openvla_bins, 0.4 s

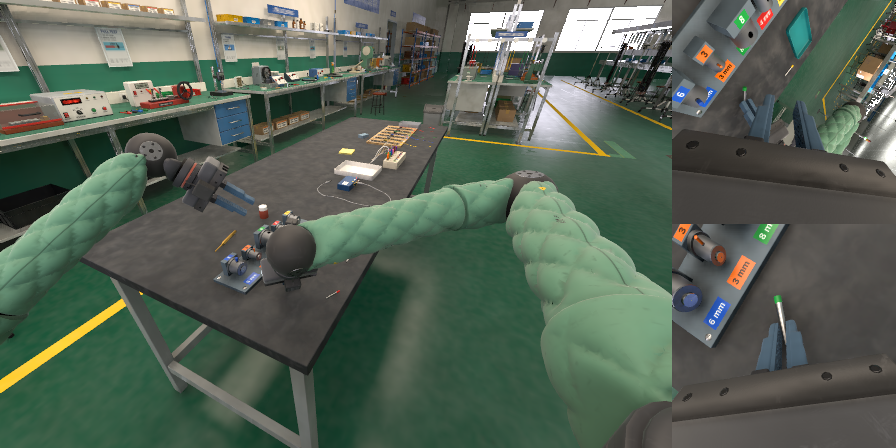R -116 133 669, -18 42 89, 95 -16 27, 7. L -216 -44 660, 76 45 47, 61 -74 -28, 25. Camera 493, 0 -85 -53

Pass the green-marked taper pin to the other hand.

125 90 123 149 91 123 0 142 132 134 128 128 128 57
